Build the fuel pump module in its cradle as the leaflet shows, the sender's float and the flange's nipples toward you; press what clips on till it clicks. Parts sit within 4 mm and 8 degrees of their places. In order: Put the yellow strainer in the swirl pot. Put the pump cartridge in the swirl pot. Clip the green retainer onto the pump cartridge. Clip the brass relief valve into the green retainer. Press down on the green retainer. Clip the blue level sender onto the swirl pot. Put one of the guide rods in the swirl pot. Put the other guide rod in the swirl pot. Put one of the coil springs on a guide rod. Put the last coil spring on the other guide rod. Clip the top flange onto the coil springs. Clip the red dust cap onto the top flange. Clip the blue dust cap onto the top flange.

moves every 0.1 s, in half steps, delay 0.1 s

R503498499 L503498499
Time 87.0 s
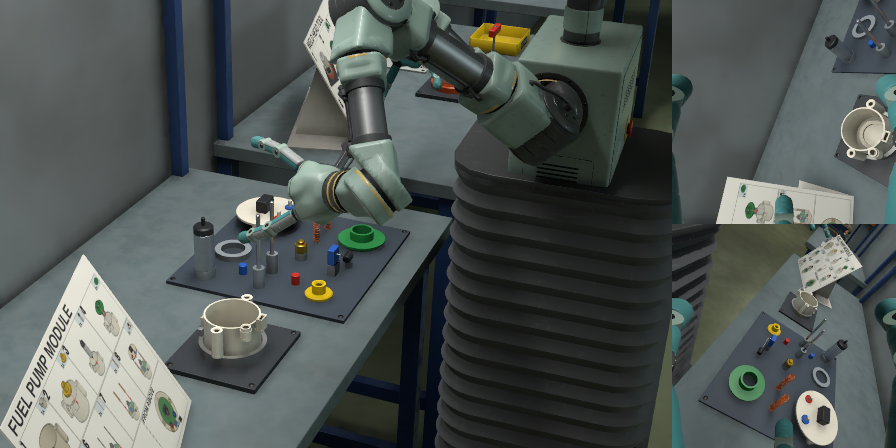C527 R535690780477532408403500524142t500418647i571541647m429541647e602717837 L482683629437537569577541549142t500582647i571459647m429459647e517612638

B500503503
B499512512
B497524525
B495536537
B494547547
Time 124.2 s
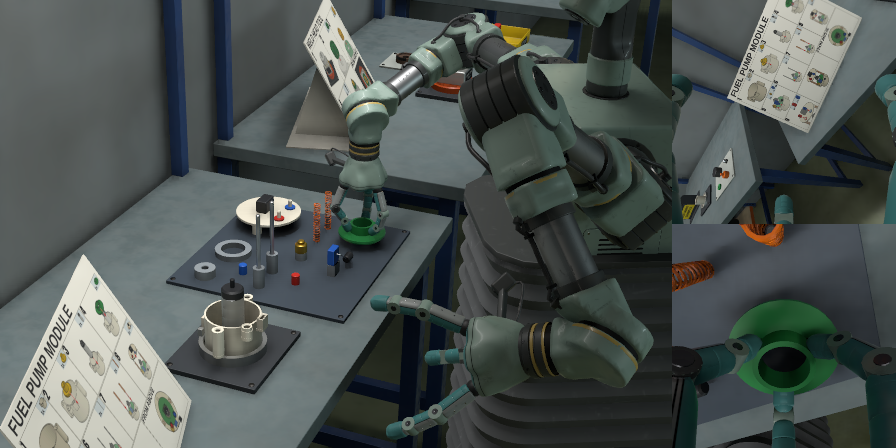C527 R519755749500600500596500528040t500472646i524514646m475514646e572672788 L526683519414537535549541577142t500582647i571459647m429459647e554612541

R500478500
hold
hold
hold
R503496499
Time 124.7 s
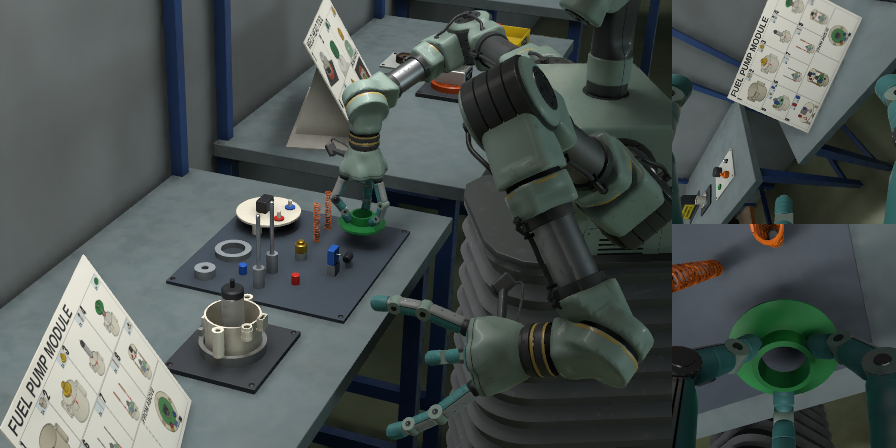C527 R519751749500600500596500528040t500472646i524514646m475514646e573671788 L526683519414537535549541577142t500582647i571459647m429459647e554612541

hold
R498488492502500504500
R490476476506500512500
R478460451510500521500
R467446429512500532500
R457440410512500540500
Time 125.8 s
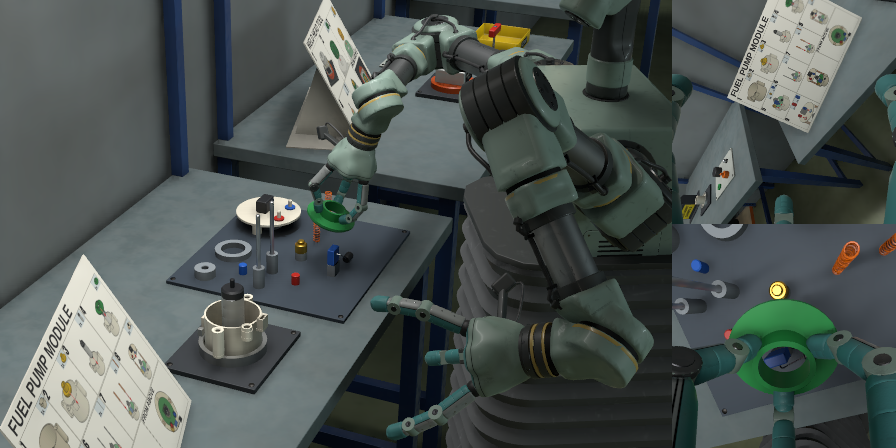C527 R503734721467594507591529529040t500472646i524514646m475514646e555671781 L526683519414537535549541577142t500582647i571459647m429459647e554612541

R442456390487498508500
R442458390487498508500
R441462389487498508500
R441466389487496508500
R441468389489496502500
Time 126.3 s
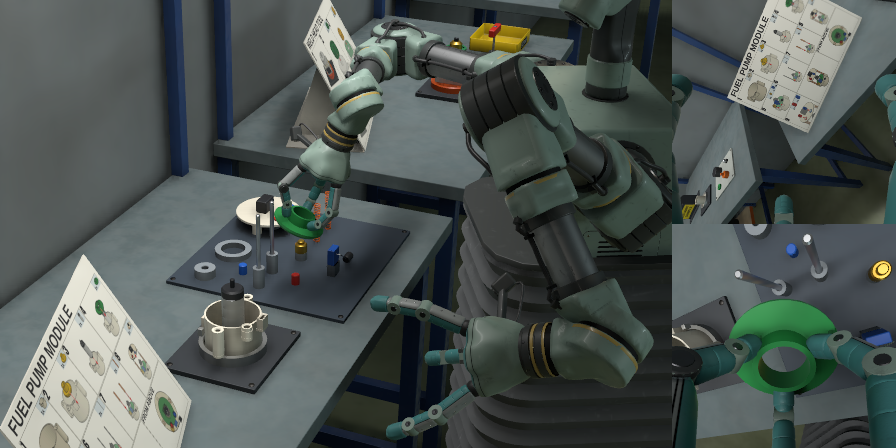C527 R489725696461592498588538527040t500472646i524514646m475514646e534670766 L526683519414537535549541577142t500582647i571459647m429459647e554612541

R441470389489498495500
R439472388493498485500
R437476386497498476500
R436480385501498467500
R437488386504500462500
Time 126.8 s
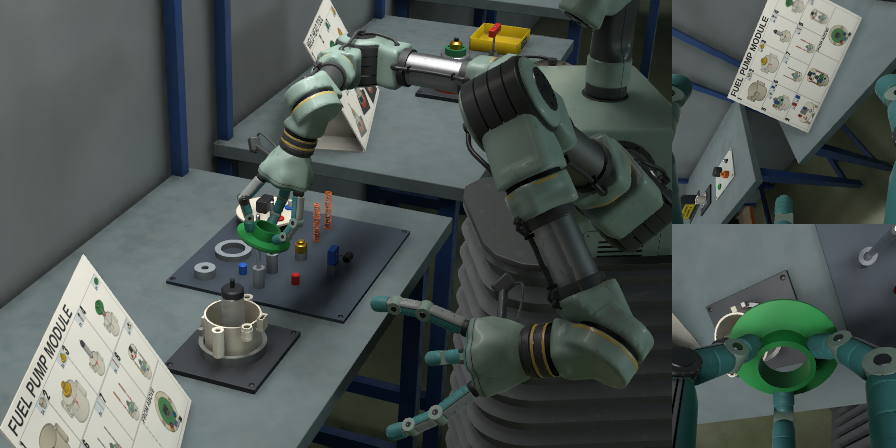C527 R475720671470595493591531527040t500472646i524514646m475514646e517668745 L527683519414537535549541577142t500582647i571459647m429459647e554612541

R443496395507500461500
R450510410511500464500
R464522436509500472500
R479532466507500483500
R494532491503500492500
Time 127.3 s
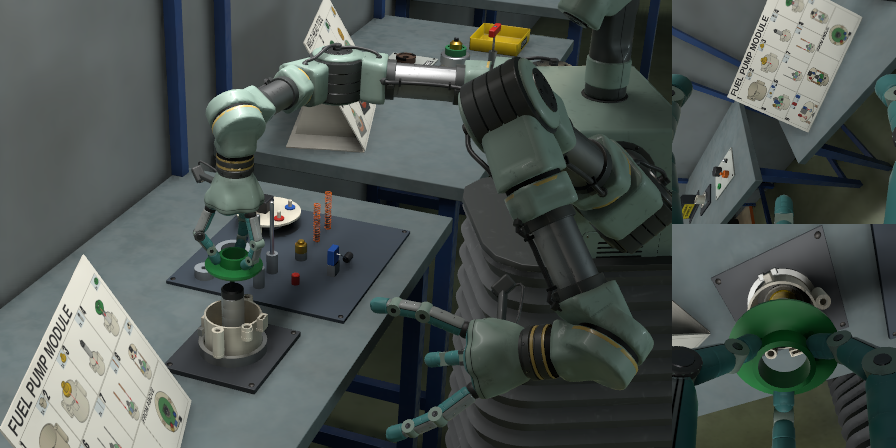C527 R464722650498600499596502528040t500472646i524514646m475514646e506664711 L526684518414537535549540577142t500582647i571459647m429459647e554612541

R501520503
hold
hold
hold
hold
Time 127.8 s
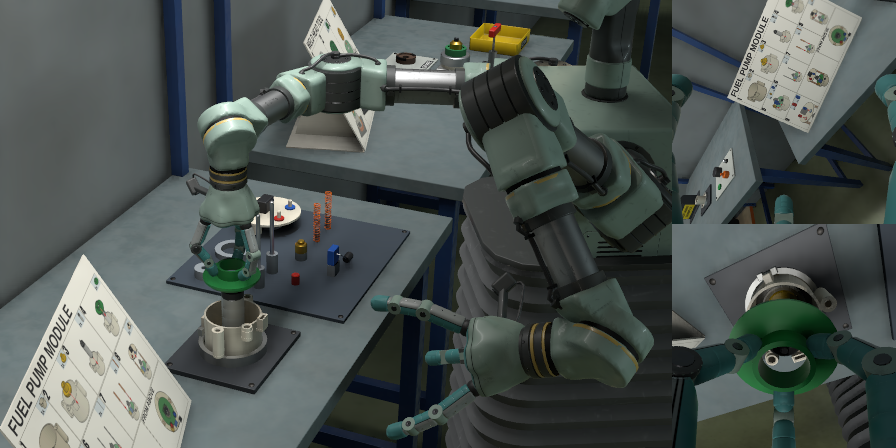C527 R463726649500600500596500528040t500472646i524514646m475514646e505666706 L527683519414537536549541577142t500582647i571459647m429459647e554612541

R503510502i476484487m527486486
R502520504499500502500
R504528505
R502524504
hold
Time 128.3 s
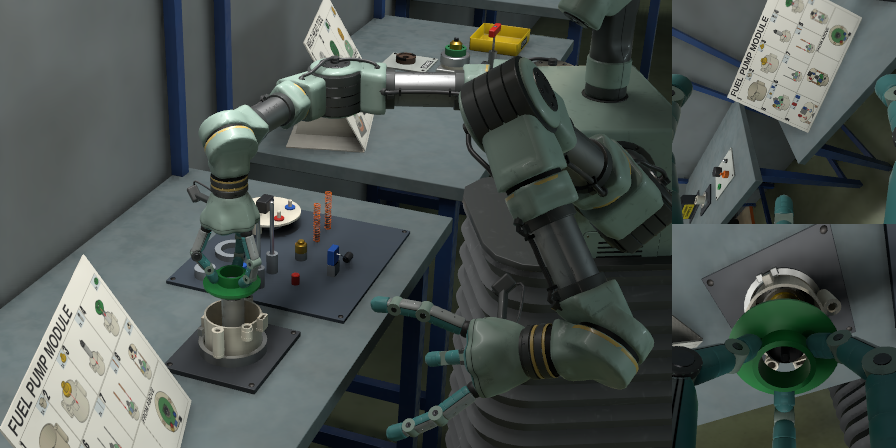C527 R463730649500600499596500528040t500472646i525513646m475515646e505668707 L527683518414537536549541577142t500582647i571459647m429459647e554612541

R502504501
hold
R503498502
hold
R502500504
R502516504
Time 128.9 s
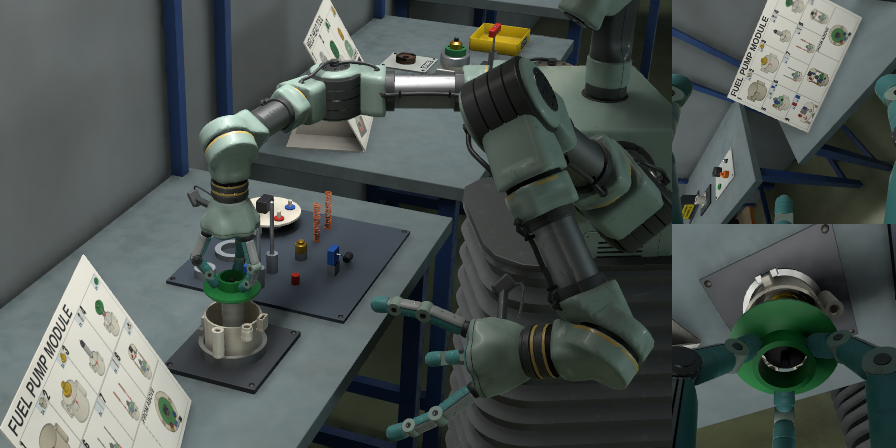C527 R463731649500600499596501528040t500472646i525513646m475515646e505669707 L527683518414537536549541577142t500582647i571459647m429459647e554612541

R502534501
R503552502
R502556501
R503550502
R503538502
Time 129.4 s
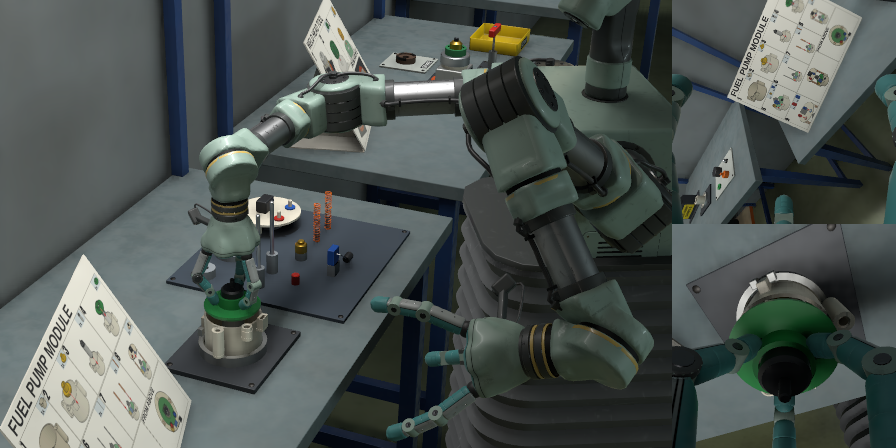C527 R463741649500600499596500528040t500472646i525513646m475515646e506675706 L526683518414537536549541577142t500582647i571459647m429459647e554612541

R503530502
R503528502i475485487m526484486
R503530502
R502526504
R501516503
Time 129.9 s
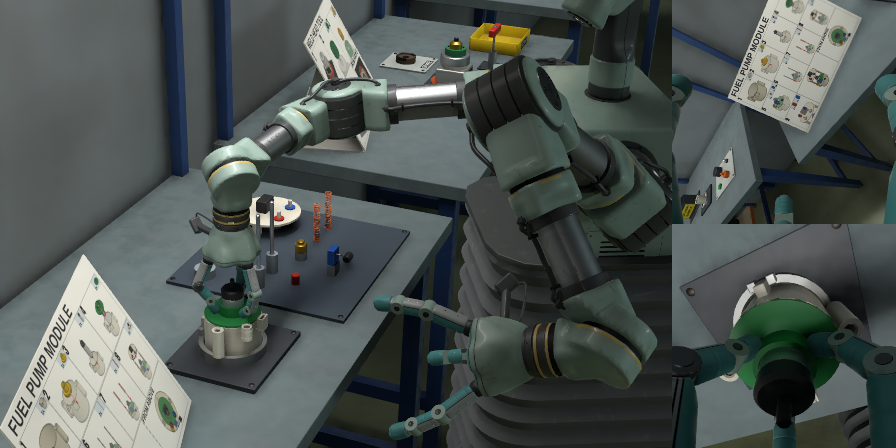C527 R463744649499600499596501528040t500473646i525514645m476515645e506678706 L527683519414537536549541577142t500582647i571459647m429459647e554612541

R502504504
R502494504
R503486502
R503486502
hold
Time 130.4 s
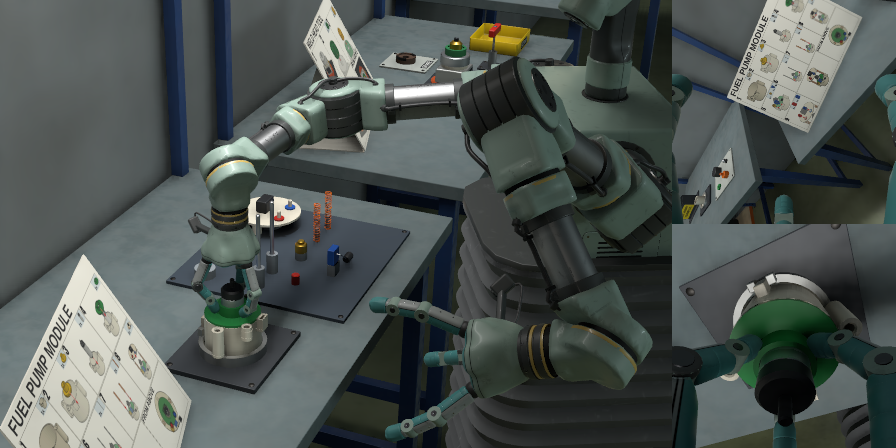C527 R463743649500600500596500528040t500473646i525514646m476515646e506677706 L526684518414537536549540577142t500582647i571459647m429459647e554612541

hold
hold
hold
hold
R501498503
